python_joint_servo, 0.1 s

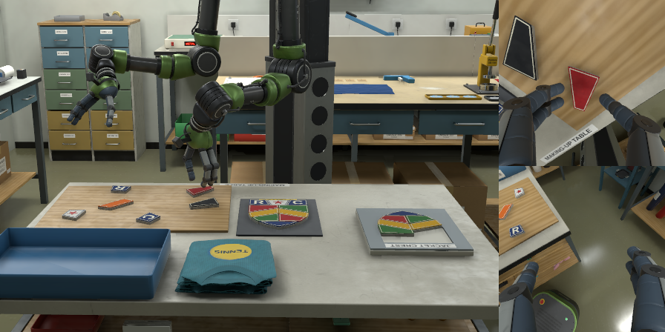R joints 11 0 99 56 -99 43, 542 -151 998, 54 36 -76, 52 -85 -2, 126, tips 0 -75 146, 12 74 147, -12 74 147. L joints 24 -12 104 40 -100 82, 376 274 899, 0 0 -100, 19 -98 0, 51, tips 0 35 145, 12 -34 146, -12 -34 146. Torso joints 780. Base. Camera 1111 1886 1435, -46 -84 -27, -87 48 0
right.servo_j([0.184, 0.002, 1.734, 0.985, -1.735, 0.749])
right.gripper.move(0.126)
right.move_thumb(0.000, -0.075, 0.146)
right.move_index(0.012, 0.074, 0.147)
right.move_middle(-0.012, 0.074, 0.147)
left.servo_j([0.415, -0.202, 1.814, 0.692, -1.739, 1.426])
left.gripper.move(0.051)
left.move_thumb(0.000, 0.035, 0.145)
left.move_index(0.012, -0.034, 0.146)
left.move_middle(-0.012, -0.034, 0.146)
torso.move(0.780)
base.move(0.000, 0.000, 0.000)

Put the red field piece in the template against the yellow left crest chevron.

left.servo_j([0.411, -0.199, 1.780, 0.689, -1.713, 1.408])
left.gripper.move(0.055)
left.move_thumb(0.000, 0.037, 0.145)
left.move_index(0.012, -0.036, 0.146)
left.move_middle(-0.012, -0.036, 0.146)
